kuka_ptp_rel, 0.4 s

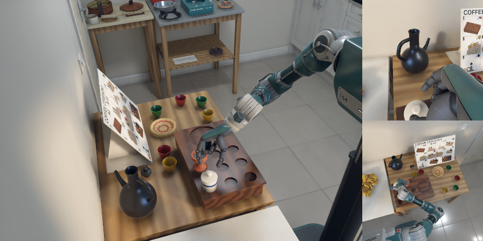R joints 17 36 -33 126 11 -78 90, 515 -94 1046, 29 47 -83, 84 -54 -1, 30, tips 15 16 124, 14 78 125, 7 44 69, -10 40 62, -21 39 56. Torso joints 848. Base. Camera 775 615 1836, -19 -76 -63, -96 28 -6

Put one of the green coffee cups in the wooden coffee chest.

PTP_REL {A1 0.08, A2 0.00, A3 0.09, A4 0.23, A5 0.11, A6 -0.30, A7 -0.03}
GRIP(31.8)
SET_thumb({thumb_x 0.0, thumb_y -1.5, thumb_z 0.5})
SET_index({index_x 0.5, index_y 2.4, index_z 0.5})
SET_middle({middle_x -0.5, middle_y -0.9, middle_z 6.2})
SET_ring({ring_x 0.1, ring_y 0.0, ring_z 1.2})
SET_little({little_x -0.4, little_y -0.1, little_z 1.3})
